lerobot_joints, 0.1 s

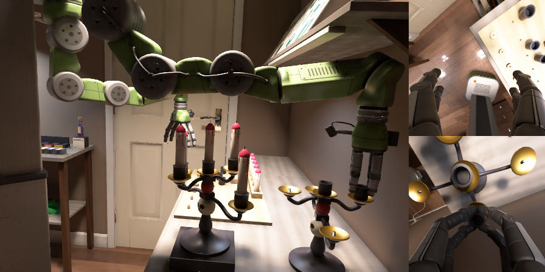R joints 48 39 44 16 42 -122 -29, 475 -632 1008, 0 0 -100, 92 39 0, 0, tips 19 -7 145, 18 8 146, -18 9 145, -18 -8 146. L joints -2 -4 75 33 132 131 -126, 547 180 966, 0 0 -100, 17 -99 0, 126, tips 18 74 147, 18 -74 147, -18 -74 147, -18 74 147. Torso joints 781. Base. Camera -201 -861 1217, 64 75 -17, 76 -65 4
{"right_j1.pos": 47.9, "right_j2.pos": 38.6, "right_j3.pos": 44.0, "right_j4.pos": 16.3, "right_j5.pos": 42.4, "right_j6.pos": -122.4, "right_j7.pos": -28.5, "right_grip.pos": 0, "right_thumb_x.pos": 19.1, "right_thumb_y.pos": -7.3, "right_thumb_z.pos": 145.4, "right_index_x.pos": 18.4, "right_index_y.pos": 8.0, "right_index_z.pos": 145.5, "right_middle_x.pos": -18.4, "right_middle_y.pos": 8.8, "right_middle_z.pos": 145.5, "right_ring_x.pos": -18.4, "right_ring_y.pos": -8.1, "right_ring_z.pos": 145.8, "left_j1.pos": -2.1, "left_j2.pos": -4.0, "left_j3.pos": 75.3, "left_j4.pos": 32.7, "left_j5.pos": 132.3, "left_j6.pos": 130.9, "left_j7.pos": -125.6, "left_grip.pos": 100, "left_thumb_x.pos": 18.4, "left_thumb_y.pos": 74.0, "left_thumb_z.pos": 146.6, "left_index_x.pos": 18.4, "left_index_y.pos": -74.1, "left_index_z.pos": 146.5, "left_middle_x.pos": -18.4, "left_middle_y.pos": -74.1, "left_middle_z.pos": 146.5, "left_ring_x.pos": -18.4, "left_ring_y.pos": 74.1, "left_ring_z.pos": 146.5, "t1.pos": 780.5, "forward.pos": 0.0, "left.pos": 0.0, "turn_left.pos": 0.0}

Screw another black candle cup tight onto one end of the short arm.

{"right_j1.pos": 47.9, "right_j2.pos": 39.6, "right_j3.pos": 47.0, "right_j4.pos": 10.1, "right_j5.pos": 40.5, "right_j6.pos": -119.1, "right_j7.pos": -1.5, "right_grip.pos": 0, "right_thumb_x.pos": 18.5, "right_thumb_y.pos": -1.3, "right_thumb_z.pos": 142.7, "right_index_x.pos": 18.4, "right_index_y.pos": -2.7, "right_index_z.pos": 140.8, "right_middle_x.pos": -18.4, "right_middle_y.pos": -1.9, "right_middle_z.pos": 140.2, "right_ring_x.pos": -18.4, "right_ring_y.pos": 3.0, "right_ring_z.pos": 141.0, "left_j1.pos": -2.1, "left_j2.pos": -4.0, "left_j3.pos": 75.3, "left_j4.pos": 32.7, "left_j5.pos": 132.3, "left_j6.pos": 130.9, "left_j7.pos": -125.6, "left_grip.pos": 100, "left_thumb_x.pos": 18.4, "left_thumb_y.pos": 74.0, "left_thumb_z.pos": 146.6, "left_index_x.pos": 18.4, "left_index_y.pos": -74.1, "left_index_z.pos": 146.5, "left_middle_x.pos": -18.4, "left_middle_y.pos": -74.1, "left_middle_z.pos": 146.5, "left_ring_x.pos": -18.4, "left_ring_y.pos": 74.1, "left_ring_z.pos": 146.5, "t1.pos": 780.6, "forward.pos": 0.0, "left.pos": -0.1, "turn_left.pos": 0.0}
